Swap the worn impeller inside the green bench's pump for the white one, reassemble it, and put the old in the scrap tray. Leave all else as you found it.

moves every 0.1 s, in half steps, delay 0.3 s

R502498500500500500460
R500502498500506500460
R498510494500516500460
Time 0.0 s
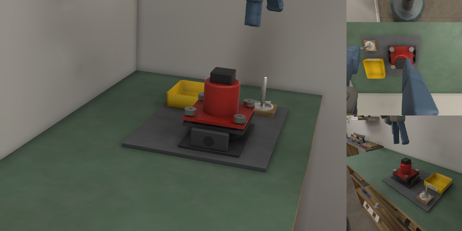C521 R543552521500600500442500419090e621447486

R494522490500528500500
R488534486500542500500
R484542482500554502461
R482548480500560502500
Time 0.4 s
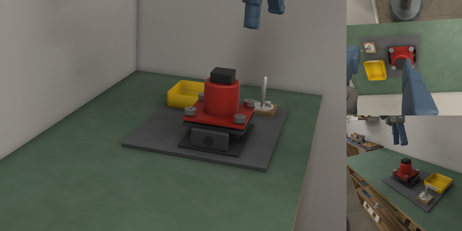C521 R542554521500600500436500424087e621447487

R482550480500564500500
R482552480500564500500
R482548482500560502500
R486542484500554502500
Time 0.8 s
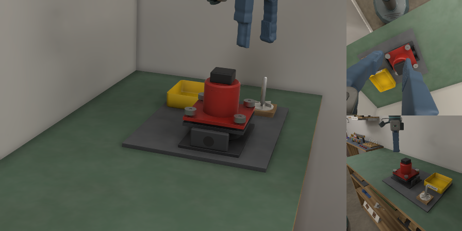C521 R538564517500600500411500455044e615449487

R490530488500542500500
R492520490500528500500
R498510494500516502500
hold
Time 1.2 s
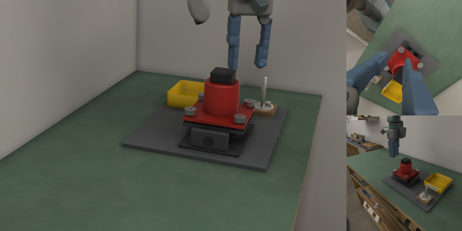C521 R534574513500600500400500496039e608453488

hold
hold
hold
hold
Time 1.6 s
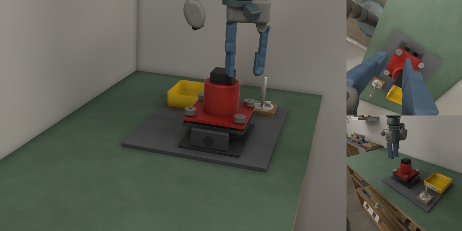C521 R533577512500600500400500506039e606454488

hold
R504496500
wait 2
R504500502
R506516504
R506538504
R506562504
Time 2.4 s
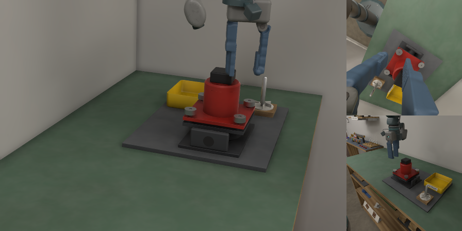C521 R533576512500600500400500506039e606454488

R504578502
R502580500
R504570500
R504552500502500500500
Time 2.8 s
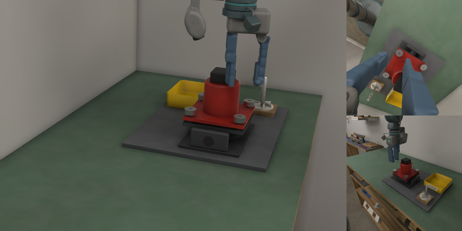C521 R534584513500600500400500506039e602457490

R504536500
R502518498500500500500
hold
hold
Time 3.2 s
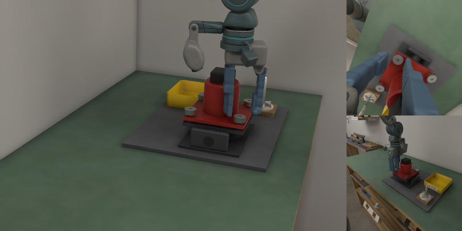C521 R534600513500600500400500506039e594464492

hold
R508498500500500500461
R514498496500494500500
R512498492500458502500
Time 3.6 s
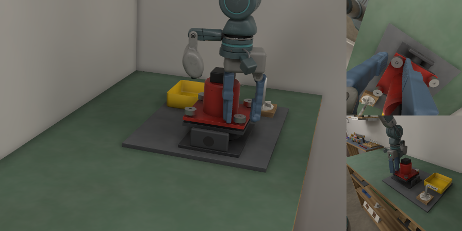C521 R534602513500600500400500506039e593465493

R508498490500418502500
R508498490500398498500
R510498490500394498500
R512498490500394498500
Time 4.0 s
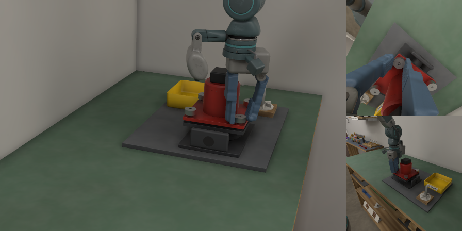C521 R536603512499600500401499486024e593464492

R514498492500400498510
R510498494500436498500
R506498494500482498500
R500498498500532498500
